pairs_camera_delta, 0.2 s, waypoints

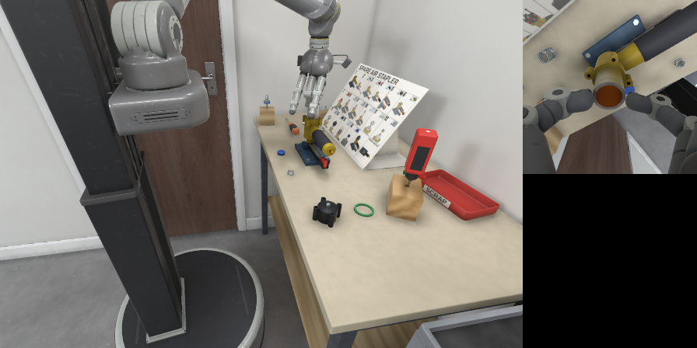R 180 -241 894, 2 84 54, -46 49 -74, 36, tips 0 -31 158, 30 121 160, 0 28 160, -30 124 158. Base. Camera 1295, -1 -84 -54

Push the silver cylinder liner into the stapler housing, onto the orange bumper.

position x=+0 y=-6 z=-4 rotation rx=+0.0 ry=+0.1 rz=-0.1 grip=+1 thumb thumb_x=+0 thumb_y=+0 thumb_z=+0 index index_x=+0 index_y=+4 index_z=-3 middle middle_x=+0 middle_y=+0 middle_z=+0 ring ring_x=+0 ring_y=+0 ring_z=+0 | base forward=+0 left=+0 turn_left=+0.0
